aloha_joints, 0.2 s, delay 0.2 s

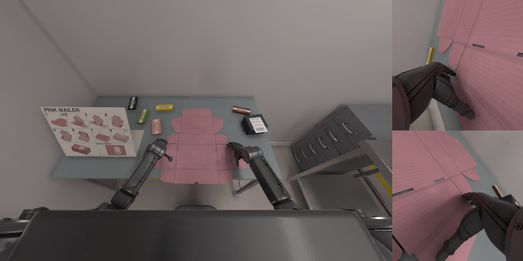R joints -4 21 -15 93 19 -52 1, 436 -221 6, -8 -2 -100, 97 24 -8, 81, tips 14 -26 96, 21 112 90, 5 117 94, -13 112 91, -29 99 77. L joints 3 15 -23 90 -11 -59 7, 470 211 14, -1 39 -92, -96 25 11, 61, tips 13 11 103, 13 -89 104, 5 -36 62, -8 -34 56, -18 -33 50. Torso joints 927. Base. Head 0 56. Camera 123 -1 735, 56 0 -83, 0 -100 0
[0.044, 0.266, -0.402, 1.569, -0.185, -1.024, 0.129, 0.75, 0.013, 0.011, 0.103, 0.013, -0.089, 0.104, 0.005, -0.036, 0.062, -0.008, -0.034, 0.056, -0.018, -0.033, 0.050, -0.068, 0.375, -0.254, 1.628, 0.329, -0.902, 0.022, 1.00, 0.014, -0.026, 0.096, 0.021, 0.112, 0.090, 0.005, 0.117, 0.094, -0.013, 0.112, 0.091, -0.029, 0.099, 0.077, 0.927, 0.000, 0.000, 0.000, -0.001, 0.976]

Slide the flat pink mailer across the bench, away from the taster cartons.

[0.041, 0.267, -0.402, 1.571, -0.183, -1.029, 0.127, 0.75, 0.013, 0.010, 0.103, 0.014, -0.087, 0.104, 0.005, -0.037, 0.062, -0.008, -0.034, 0.055, -0.018, -0.033, 0.051, -0.073, 0.375, -0.255, 1.633, 0.328, -0.906, 0.024, 1.00, 0.015, -0.026, 0.096, 0.021, 0.112, 0.090, 0.001, 0.113, 0.100, -0.013, 0.112, 0.090, -0.029, 0.099, 0.077, 0.927, 0.000, 0.000, 0.000, 0.000, 0.976]
